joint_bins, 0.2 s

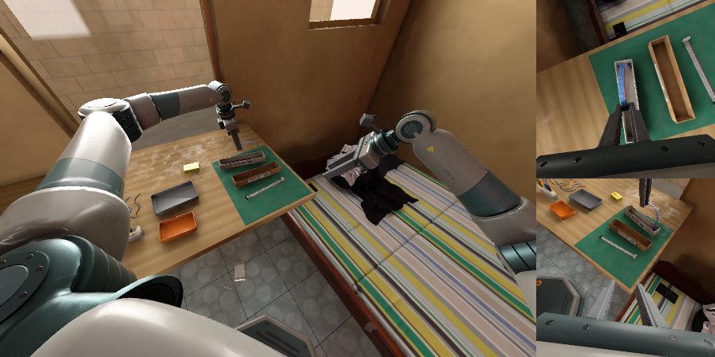R joints 69 23 -57 96 -96 81 -20, 641 33 170, 5 58 -81, 100 -8 0, 45. L joints 89 55 -93 76 -90 76 -26, 720 463 100, 18 -7 -98, -73 -68 -8, 17. Torso joints 646. Camera 130 36 592, 64 30 -70, 42 -91 0

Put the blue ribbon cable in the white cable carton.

129 128 128 128 129 129 128 89 129 133 119 126 135 129 121 27 126
